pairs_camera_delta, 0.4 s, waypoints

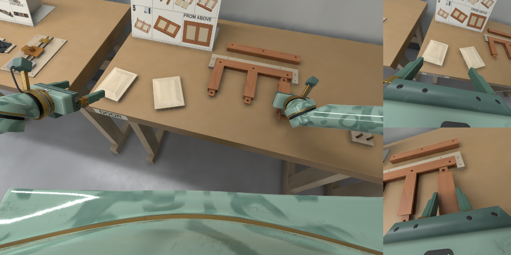R 359 -125 701, 20 -42 89, 97 22 -12, 42. L -320 -112 531, 23 -42 87, 96 26 -13, 110. Base. Camera 1470, 0 -47 -88

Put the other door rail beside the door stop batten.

R: position x=+8 y=+3 z=+0 rotation rx=-0.1 ry=+0.8 rz=+1.2 grip=-10 | L: position x=+0 y=+0 z=+0 | base forward=+0 left=+0 turn_left=+0.0
